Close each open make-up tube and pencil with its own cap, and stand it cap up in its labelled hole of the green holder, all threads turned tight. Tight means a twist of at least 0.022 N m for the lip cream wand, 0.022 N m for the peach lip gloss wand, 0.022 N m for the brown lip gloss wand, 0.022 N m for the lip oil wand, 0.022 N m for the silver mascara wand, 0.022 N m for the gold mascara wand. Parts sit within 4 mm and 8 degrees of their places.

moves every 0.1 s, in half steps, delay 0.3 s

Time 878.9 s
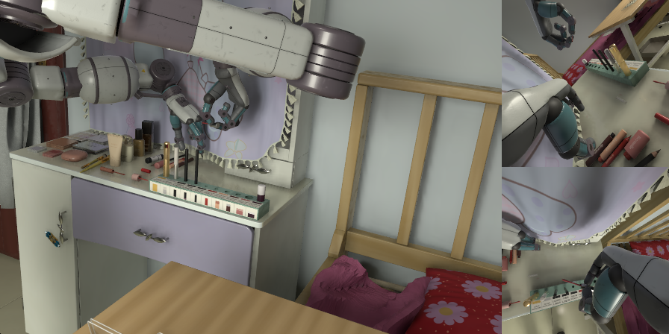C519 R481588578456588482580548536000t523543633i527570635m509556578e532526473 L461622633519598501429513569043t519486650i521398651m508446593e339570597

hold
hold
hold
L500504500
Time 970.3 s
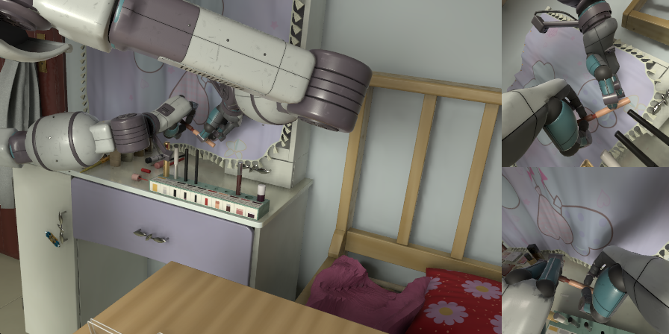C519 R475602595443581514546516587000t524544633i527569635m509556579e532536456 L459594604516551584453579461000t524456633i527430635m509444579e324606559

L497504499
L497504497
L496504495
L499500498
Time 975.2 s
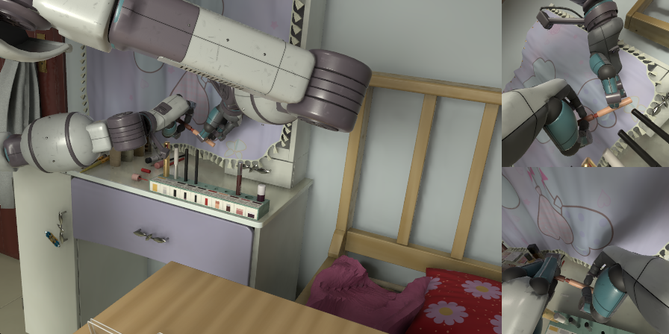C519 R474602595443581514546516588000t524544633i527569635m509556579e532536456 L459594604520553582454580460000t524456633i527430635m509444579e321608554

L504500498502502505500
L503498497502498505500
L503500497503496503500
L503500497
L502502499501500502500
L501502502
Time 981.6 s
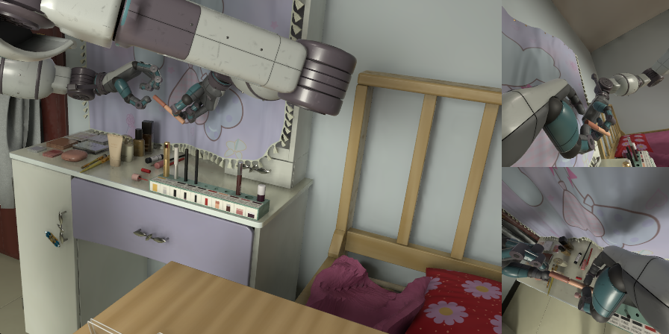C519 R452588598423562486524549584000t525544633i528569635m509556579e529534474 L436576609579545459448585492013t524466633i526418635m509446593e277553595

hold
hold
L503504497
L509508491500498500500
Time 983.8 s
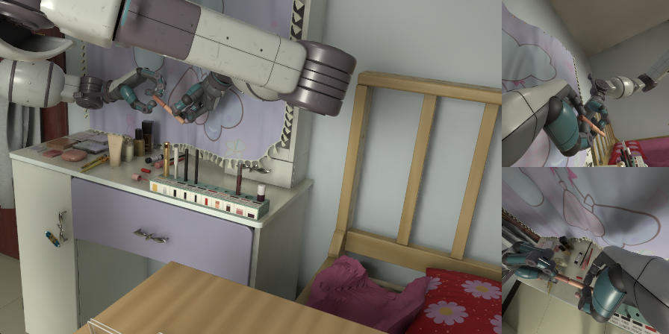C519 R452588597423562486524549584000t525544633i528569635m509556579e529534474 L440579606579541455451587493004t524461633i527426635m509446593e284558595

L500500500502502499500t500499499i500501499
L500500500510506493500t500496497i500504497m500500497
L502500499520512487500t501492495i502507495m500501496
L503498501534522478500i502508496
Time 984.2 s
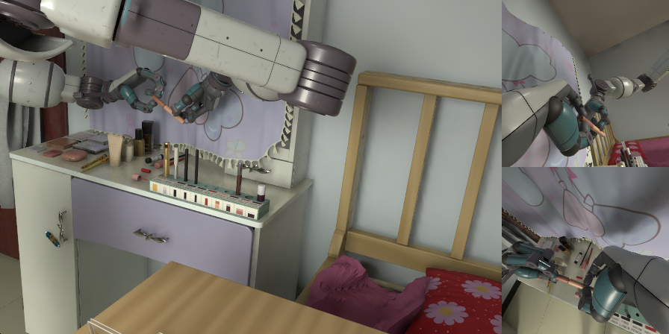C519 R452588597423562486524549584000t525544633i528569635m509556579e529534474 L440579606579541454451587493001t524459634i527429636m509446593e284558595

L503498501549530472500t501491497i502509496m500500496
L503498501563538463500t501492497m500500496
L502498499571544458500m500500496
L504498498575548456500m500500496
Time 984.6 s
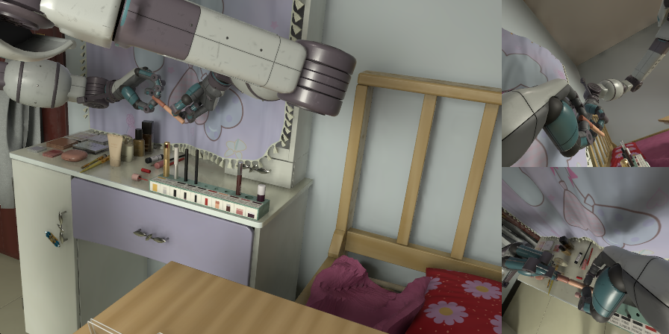C519 R452588597423562486524549584000t525544633i528569635m509556579e529534474 L440579606579540454459591509000t524458632i528430635m509446589e288559596

L501498497577548457500
L501498497577548457500m500500496
L501496497577548457500e562458532
L501498497577548457500m500500497
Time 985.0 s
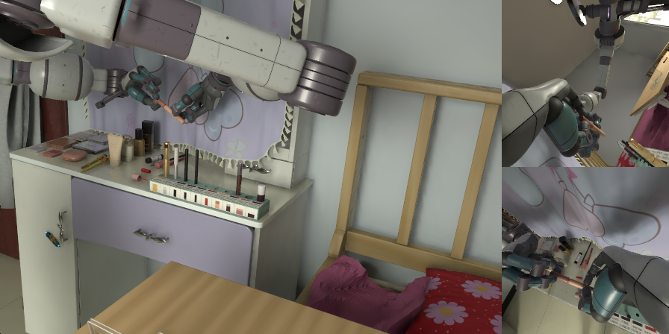C519 R452588597423562486524549584000t525544633i528569635m509556579e529534474 L440578605577540450499578562000t524458633i528430635m509446584e303559601

L499498498579548456500
L498498496579548456500m500499498
L498498496579548456500
L498500496579546456500
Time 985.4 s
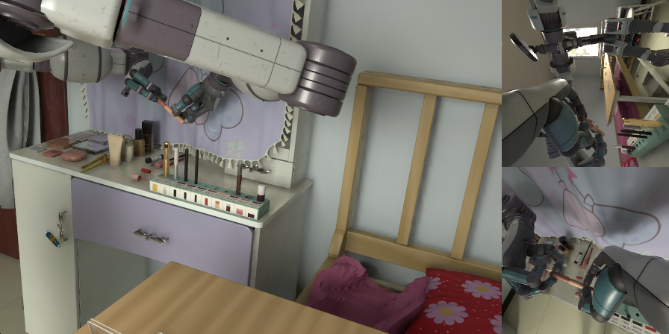C519 R452588597423562486524549584000t525544633i528569635m509556579e529534474 L440578605574543449537538585000t524458633i528430635m509446581e315552607

L499500498576546455500e482460513
L497500499576546455500
L497500499576546455500
L497502497576544455500
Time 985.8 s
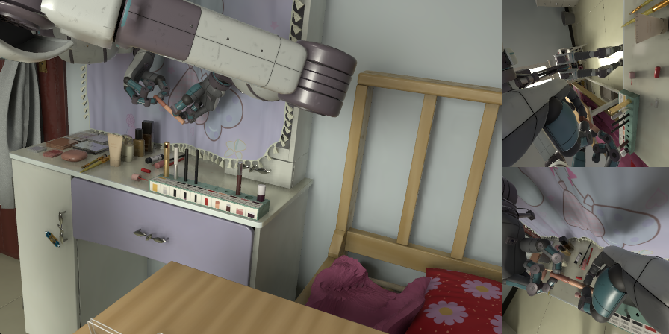C519 R453588597422562486524549584000t525544633i528569635m509556579e529534474 L440578604572547449566477572000t524458633i528430635m509445579e317545610

L499500498576544455500
L497502499576544455500
L497502499576544455500
L498504501576544453500
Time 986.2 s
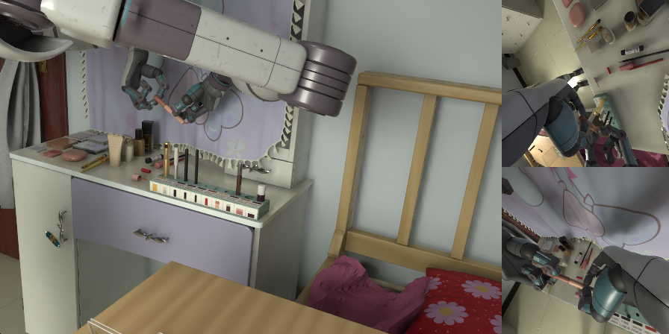C519 R452588597422562486524549584000t525544633i528569635m509556579e529534474 L439579604572551452566429523000t524458633i528430635m509445579e310540611

L498502501577546453500e420504477
L498504501576546453500
L498502501575544452500
L499504503575544452500
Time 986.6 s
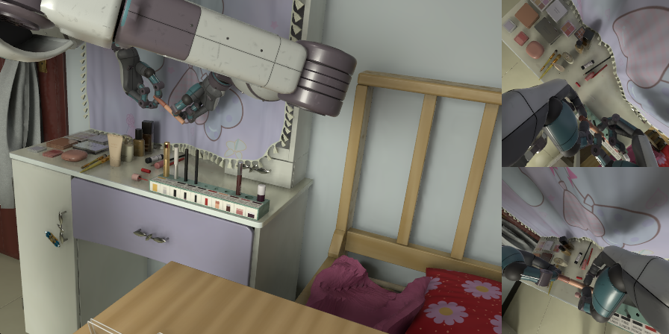C519 R452588597422562486524549584000t525544633i528569635m509556579e529534474 L439579604573553456538416463000t524458633i528430635m509445579e298539609

L499504503574544450500e425518459
L500504504574544450500
L499504503574544450500
R500502500497500499500 L499506503575546452500
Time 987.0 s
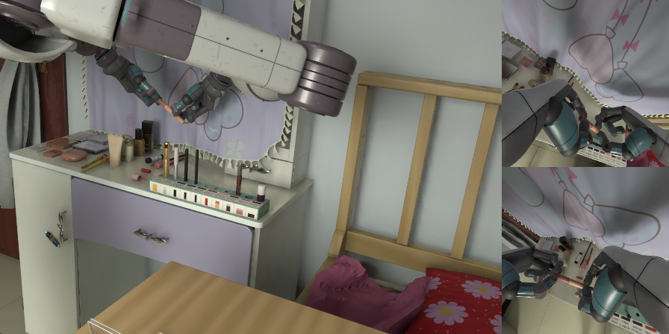C519 R452588597422562486524549584000t525544633i528569635m509556579e529534474 L439580605575552459494443418000t524458633i528430635m509445579e282541603

L501504502573546452500e476554460
L502504504572546450500
R501500502 L502506504570546451500e512528492
L502504505567542455500e529492522
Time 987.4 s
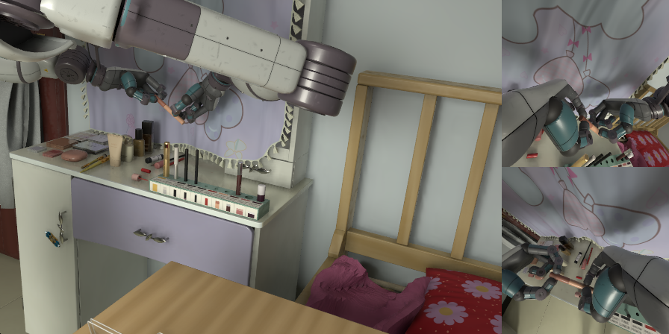C519 R452588597423562486524549583000t525544633i528569635m509556579e529534474 L440580605578548460455499411000t524458633i528430635m509445579e272546596

L503500507558538459500e540470537
L502504504543528470500e540468537
L502500504530522480500
L501502502520514487500e528476523
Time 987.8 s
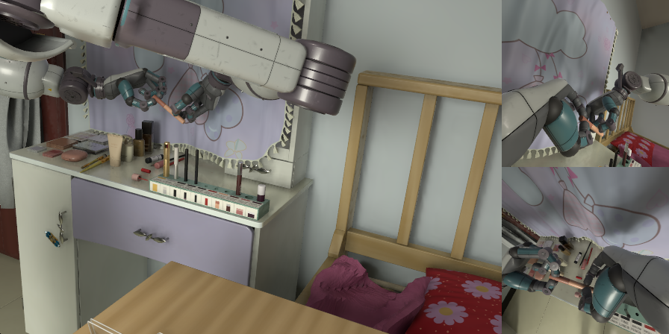C519 R452587597423562486524550583000t524544633i528569635m509556579e529534474 L440579605579545459439555442000t524458633i528430635m509445579e273550594

L501500502515512489500e522476521
L501500502508506494500
hold
hold
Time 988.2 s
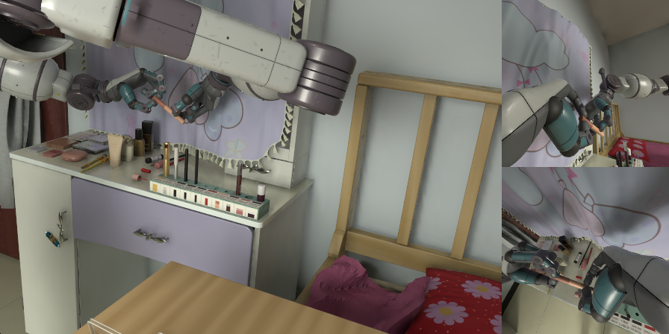C519 R452588597423562485524550583000t524544633i528569635m509556579e529534474 L441580606580542457443576469000t524458633i528430635m509445579e280545600

hold
hold
L500500500500502500500t501496499i500504498
L500500500502502499500t500499500i500501500e505488507
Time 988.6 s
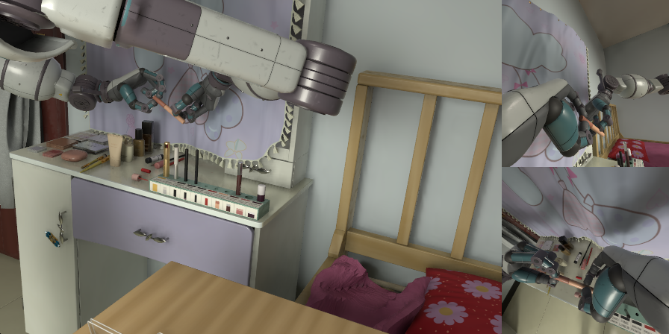C519 R453588597423562486524550583000t525544633i528569635m509556579e529534474 L441579606580542456444579473000t524458633i528430635m509445579e281543602

Lt500501500i500499500e506484508
L501500502500500500500
L500502500498500501500t500501499i500499499
L500500500496498502500t500501500i500499500
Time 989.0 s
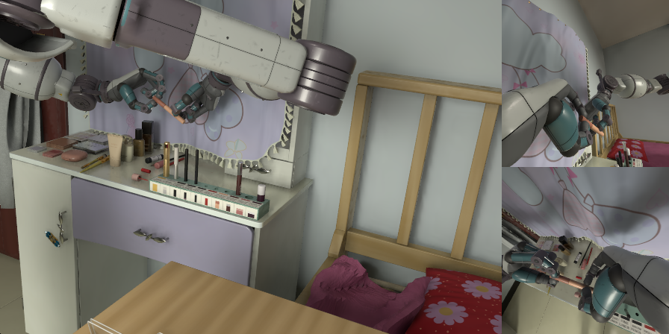C519 R452588597423562485524550583000t525544633i528569635m509556579e529534474 L440579606580541456445579474001t524459633i528429635m509445579e282542602

L500500500490492507500t500505500i500495500m500500501
L500500500480486513500t500508501i499490500m500501507
L499500498466478522500t500505500i498492500m500502509
L499500498456472528500t500501500m500501509
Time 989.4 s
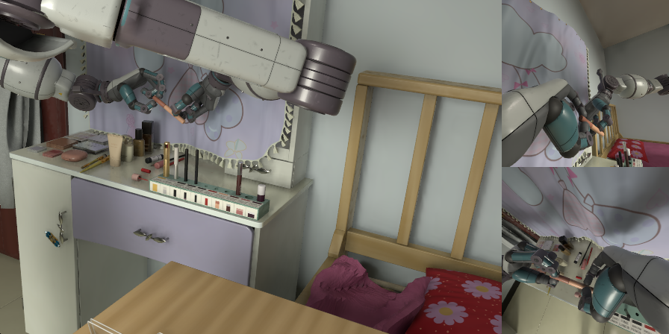C519 R452588597423562485524550583000t525544633i528569635m509556579e529534474 L441580606580541456444578472003t524460633i528428635m509445579e282541603

L497502499456474528500t500498500i499500500m500499507
L497500499462476523500t500498500m500499505
L499500498467478519500
L498502496468480521500
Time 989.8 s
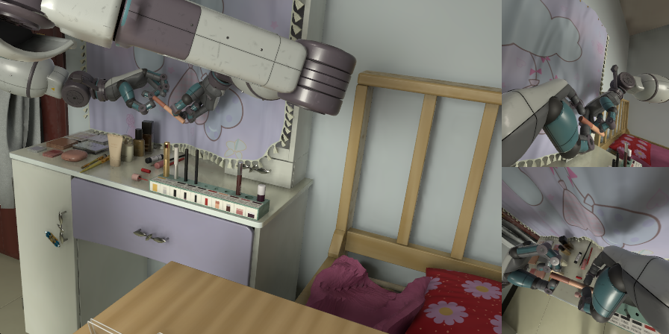C519 R452587597423562485524550583000t525544633i528569635m509556579e529534475 L441580606580543458439558446012t524465633i526419635m509447588e277542600

L498500496464480523500m500500501e485584447
L499500498456472528500e497584449
L498502501448466532500
L499498503452466530500
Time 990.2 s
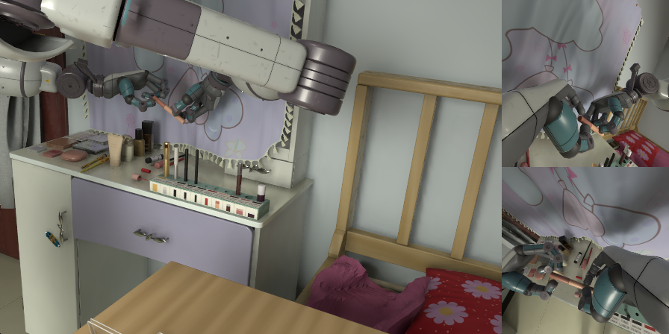C519 R452588597423562485524550583000t525544633i528569635m509556579e529534474 L440580605579545458441534426010t524464633i526420635m509446592e271551593

L498500501461474526500
L502498499470480520500
L502500499476486515500
L501500497485490511500
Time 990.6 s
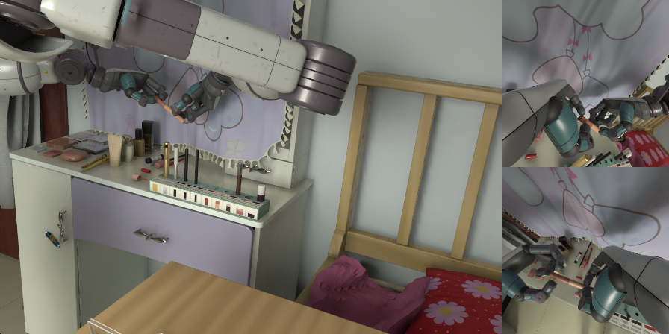C519 R452587597423562486524550583000t525544633i528569635m509556579e529534475 L440580605578547459453499412010t524464633i526420635m509446593e272565585

hold
hold
hold
L500502500498498496500t500498500i500502500
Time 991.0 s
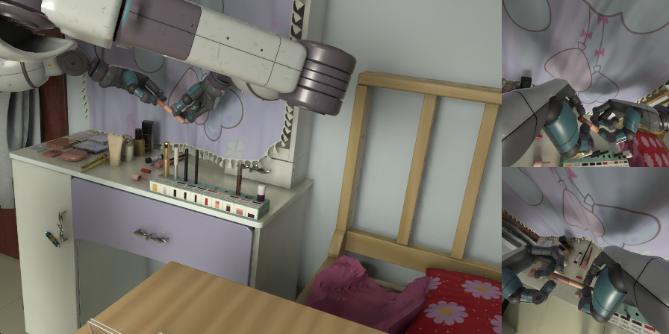C519 R452588597423562485524550583000t525544633i528569635m509556579e529534475 L440580605578548459465479409010t524464633i526420635m509446593e276567585

L498504501498496495500t500496500i500505500
L497504499
L499502498501500497500t500497500i501505500
L500500500501500497500t500498500i501505500
Lt500498500i501505500
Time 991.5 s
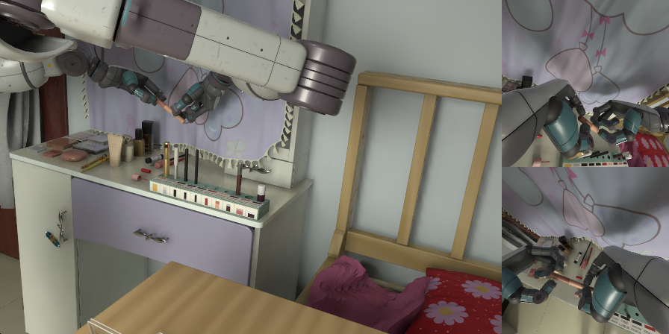C519 R452588597423562485524550583000t525544633i528569635m509556579e529534475 L440580605579547460466478408008t524462633i526422635m509446593e275568584

Lt500497500i500505500
Lt500501500i499500500
Lt500498498i500502498m500500499
L500500500502502499500t501494497i501505497m500501496
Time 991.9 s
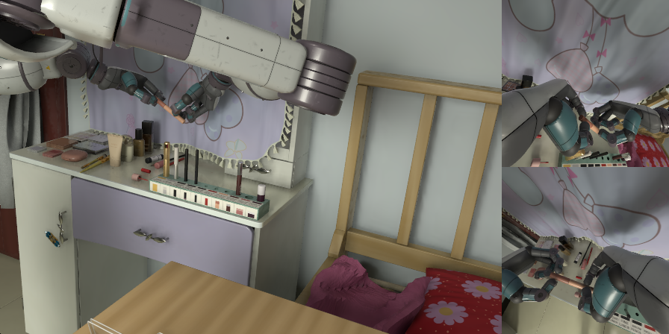C519 R452587597423562485524550583000t525544633i528569635m509556579e529534475 L440581605580545460466479408001t524459633i527428635m509446593e275569583

L500500500510506493500t501491496i501508496
L500500500521512488500m500500496
L500502500531518482500t501492497i502508497m500500496
L501500502536520477500m500500496
L501502502534520478500m500500496
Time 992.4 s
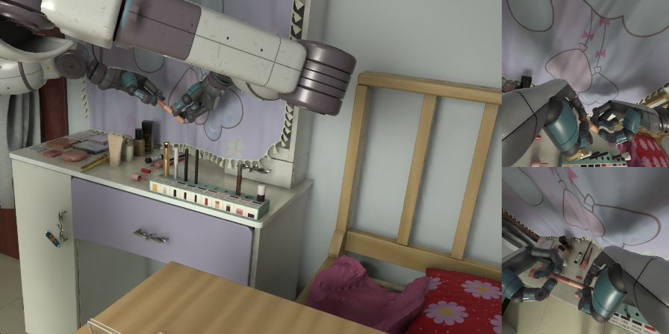C519 R452587597423562485524550583000t525544633i528569635m509556579e529534475 L440580605580545460464482408000t524458632i527429635m509447590e274568583

L500502500530516480500i501508496m500500496
R500500500 L502500499528516483500
L502500499526516484500m500500496
L503498501526516484500
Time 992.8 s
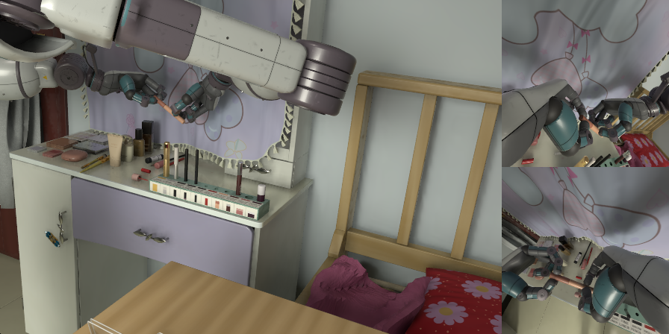C519 R452588597423562486524550583000t525544633i528569635m509556579e529534474 L440581605580544460452508413000t525457633i528430635m509446585e271566583

Rt501508496i500493497 L501502502526516484500
L501500502526516484500m500498498
L501500502524514485500
L500500500520512487500
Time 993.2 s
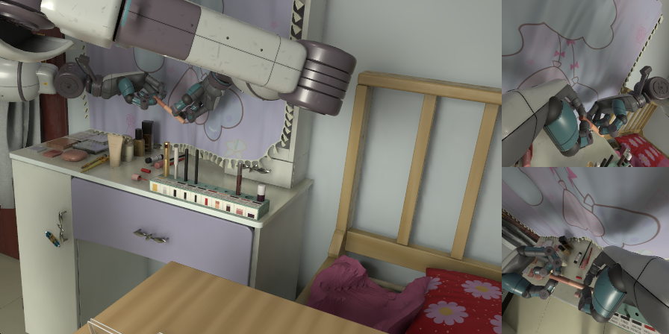C519 R453587597423562486524550583000t524544634i528569635m509556579e529534474 L440580605581543460445530422000t525457633i528430635m509446580e270560587

L500500500517510488500
hold
hold
hold
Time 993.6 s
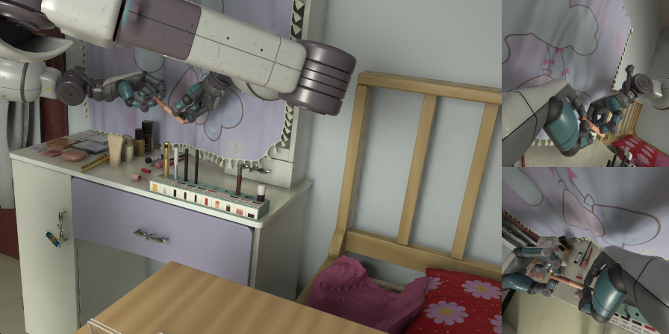C519 R452588597423562486524550583000t524544634i527569635m509556579e529534474 L440581606581541459442548434000t525457633i527430635m509444579e272552592

L502498499511506495500
L502500499521512488500
L503500501528516483500e524476524
L503502501528516483500e527474525
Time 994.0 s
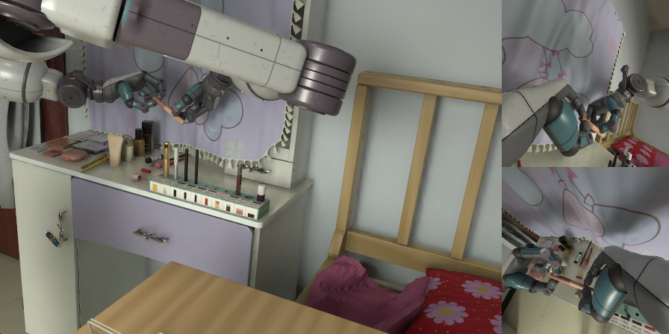C519 R452588597423562486524550583000t524544634i527569635m509556579e529534474 L440580606582541459442552437000t525457633i527430635m509444579e273551594

L503500501528516483500e529472526
L502502499526516484500
L502500499522514486500e524482520
L502502499517512490500e522480519
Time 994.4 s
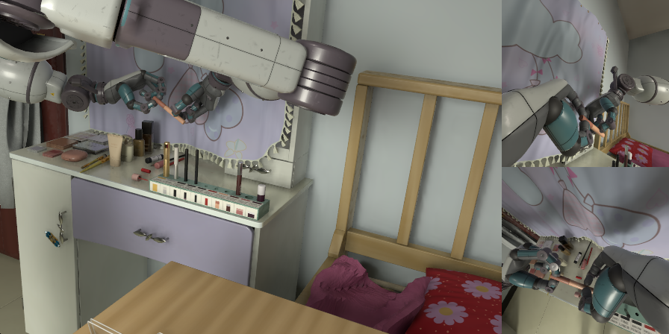C519 R452588597423562486524550583000t524544634i527569635m509556579e529534474 L441580606582540458443565450000t525457633i527430635m509444579e276547597

hold
L500500500504502498500
hold
hold
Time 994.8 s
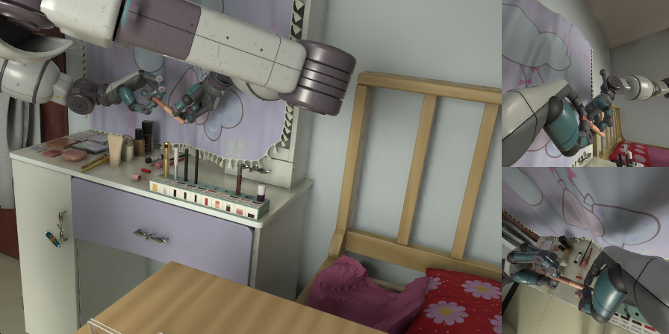C519 R452588597423562486524550583000t524544634i527569635m509556579e529534474 L441580606581539457446578469000t525457633i527430635m509444579e281543601

hold
R500500500500502500500t501504498i501496498
Rt499500500i500499500
R500500500t500499500i500501500
